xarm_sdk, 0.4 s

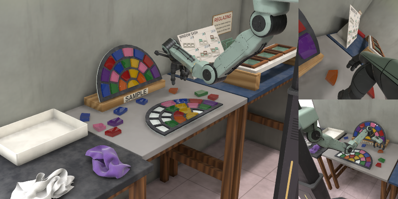R 659 -350 90, -1 0 -100, -11 -99 0, 81, tips 20 6 148, 31 107 150, 8 106 150, -13 48 79. Base. Camera -392 1706 927, 48 -79 -39, -85 -52 1
arm.set_servo_cartesian([658.5, -350.4, 90.4, 179.9, 0.3, -6.2])
arm.set_gripper_position(599)
arm.move_thumb(19.6, 6.1, 148.5)
arm.move_index(30.6, 106.5, 150.3)
arm.move_middle(8.0, 106.3, 149.8)
arm.move_ring(-13.4, 48.3, 79.4)
base.move(0.0, 0.0, 0.0)

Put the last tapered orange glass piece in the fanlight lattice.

arm.set_servo_cartesian([689.2, -366.2, 64.1, 179.7, 0.1, -12.0])
arm.set_gripper_position(603)
arm.move_thumb(19.9, 5.7, 148.5)
arm.move_index(30.6, 106.7, 150.3)
arm.move_middle(7.9, 106.8, 149.7)
arm.move_ring(-13.4, 48.3, 79.5)
